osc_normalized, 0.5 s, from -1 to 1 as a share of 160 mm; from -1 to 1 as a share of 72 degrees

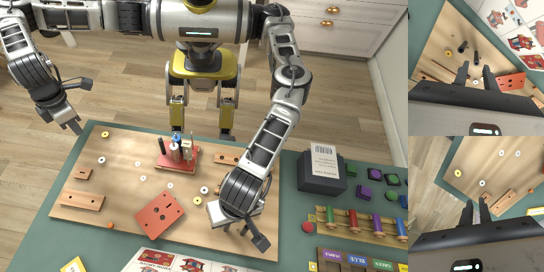R 401 -322 184, 0 0 -100, 71 71 0, 15. L 609 112 129, 0 0 -100, 35 -94 0, 32. Base. Camera 758 59 742, -53 -4 -84, -7 100 0

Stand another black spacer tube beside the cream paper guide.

[0.000, 0.000, 0.000, 0.000, 0.000, 0.000, 0.74, -0.001, -0.005, -0.184, 0.000, 0.000, 0.000, 0.58, 0.000, 0.000, 0.000]
